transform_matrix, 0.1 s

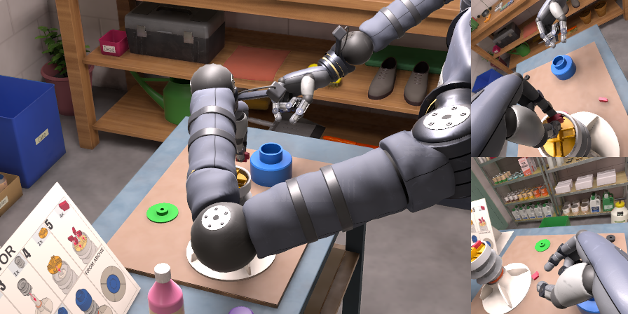R 451 -230 201, 1 82 -57, 100 -1 0, 7, tips 15 31 124, 15 63 125, 7 43 74, -10 40 66, -21 39 60. L 468 -1 250, -7 -2 -100, -25 97 0, 0, tips 15 -36 124, 16 -55 125, 6 -45 63, -10 -42 56, -22 -41 51. Base. Camera 17 1151 1040, 31 -78 -54, -94 -35 -4
right matrix: 0.007 1.000 0.013 0.451 0.574 -0.015 0.819 -0.230 0.819 0.001 -0.574 0.201; gripper: 0.007; thumb: 0.015 0.031 0.124; index: 0.015 0.063 0.125; middle: 0.007 0.043 0.074; ring: -0.010 0.040 0.066; little: -0.021 0.039 0.060
left matrix: -0.966 -0.248 -0.070 0.468 -0.247 0.969 -0.022 -0.001 0.073 -0.003 -0.997 0.250; gripper: 0.000; thumb: 0.015 -0.036 0.124; index: 0.016 -0.055 0.125; middle: 0.006 -0.045 0.063; ring: -0.010 -0.042 0.056; little: -0.022 -0.041 0.051
base: 0.000 0.000 0.000

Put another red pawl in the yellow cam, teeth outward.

right gripper: 0.008; index: 0.015 0.062 0.125; little: -0.021 0.039 0.059
left matrix: -0.993 -0.093 -0.073 0.469 -0.093 0.996 -0.010 0.007 0.073 -0.003 -0.997 0.240; thumb: 0.017 -0.048 0.120; index: 0.018 -0.045 0.122; ring: -0.011 -0.041 0.057; little: -0.021 -0.041 0.052
